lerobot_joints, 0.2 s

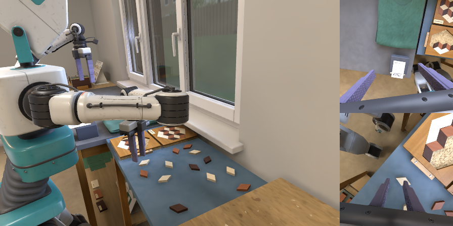R joints 85 48 -94 128 -98 86 -26, 341 -167 53, 1 0 -100, 96 28 1, 40. L joints 127 63 -96 99 -68 113 -140, 400 347 316, 0 0 -100, 0 -100 0, 128. Torso joints 331. Base. Camera -97 -848 505, 64 69 -33, 72 -69 -6
{"right_j1.pos": 85.2, "right_j2.pos": 48.5, "right_j3.pos": -94.2, "right_j4.pos": 128.4, "right_j5.pos": -97.7, "right_j6.pos": 85.5, "right_j7.pos": -25.9, "right_grip.pos": 31, "left_j1.pos": 126.6, "left_j2.pos": 62.9, "left_j3.pos": -95.8, "left_j4.pos": 99.1, "left_j5.pos": -68.2, "left_j6.pos": 113.4, "left_j7.pos": -140.0, "left_grip.pos": 100, "t1.pos": 331.1, "forward.pos": 0.0, "left.pos": 0.0, "turn_left.pos": 0.0}

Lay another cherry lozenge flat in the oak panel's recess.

{"right_j1.pos": 83.9, "right_j2.pos": 56.4, "right_j3.pos": -95.1, "right_j4.pos": 132.1, "right_j5.pos": -99.1, "right_j6.pos": 84.7, "right_j7.pos": -31.0, "right_grip.pos": 31, "left_j1.pos": 126.5, "left_j2.pos": 62.9, "left_j3.pos": -95.9, "left_j4.pos": 99.1, "left_j5.pos": -68.3, "left_j6.pos": 113.4, "left_j7.pos": -140.1, "left_grip.pos": 100, "t1.pos": 331.4, "forward.pos": 0.0, "left.pos": 0.0, "turn_left.pos": 0.0}
